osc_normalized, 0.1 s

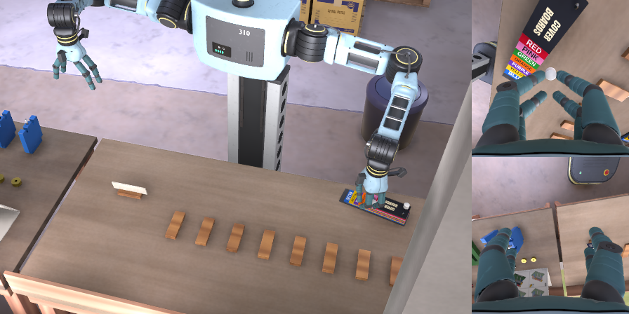R 388 -413 265, 0 0 -100, 0 100 0, 112, tips 19 -66 131, 19 66 131, -19 66 131, -19 -66 131. L 360 525 78, 0 -2 -100, 84 54 -1, 14, tips 19 16 131, 19 -15 131, -19 -13 130, -19 12 130. Base. Camera 1492 582 1352, -64 -27 -72, -39 92 0

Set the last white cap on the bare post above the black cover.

[0.000, 0.002, 0.001, 0.000, 0.000, 0.000, -1.00, 0.000, 0.000, 0.000, 0.000, 0.000, 0.000, 0.000, 0.000, 0.000, 0.000, 0.000, 0.000, -0.017, 0.094, -0.015, 0.000, 0.000, 0.000, 0.83, 0.000, 0.000, 0.000, 0.000, 0.000, 0.000, 0.000, 0.000, 0.000, 0.000, 0.000, 0.000, 0.000, 0.000, 0.000]
